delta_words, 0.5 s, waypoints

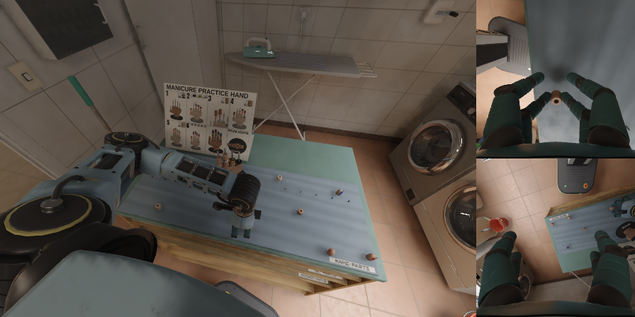R 346 176 53, 0 100 0, -88 0 48, 112, tips 19 -66 131, 19 66 131, -19 66 131, -19 -66 131. L 16 588 215, 0 100 0, 21 0 98, 32, tips 19 24 131, 19 -24 131, -19 -14 133, -19 16 133. Base. Head 29 49. Camera 631, 0 75 66, 100 0 0

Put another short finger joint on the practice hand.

R right 0i500500500m500500500 L left 35 up 159 away 124 ccw 14 open 1t500501500i500500500m500509497r500491497 B500500500
